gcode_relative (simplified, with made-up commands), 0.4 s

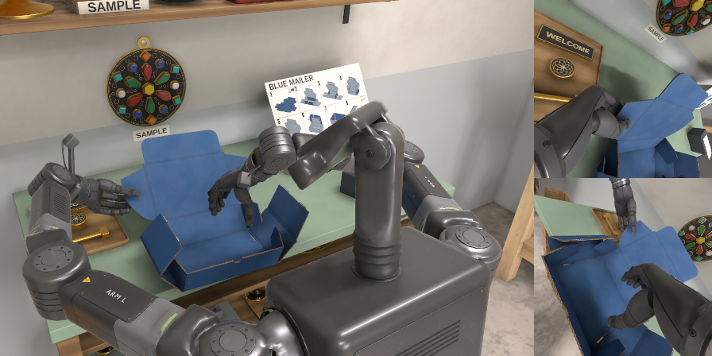R 515 -8 932, 1 -3 -100, 86 51 -1, 75, tips 15 2 125, 21 92 126, 4 92 125, -13 93 122, -28 94 108. L 714 159 927, -17 -93 -33, -83 -4 55, 0, tips 16 -40 124, 20 -53 125, 4 -51 125, -13 -49 121, -28 -50 109. Base. Camera -299 414 1569, 73 -46 -51, -52 -86 4

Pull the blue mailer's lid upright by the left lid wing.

T1 G91 G1 X0.0 Y0.0 Z0.0 A0.0 B0.0 C0.0 S75.2
T2 G91 G1 X-1.6 Y-6.1 Z0.1
T2 M100 (thumb) -1.4 0.6 0.0
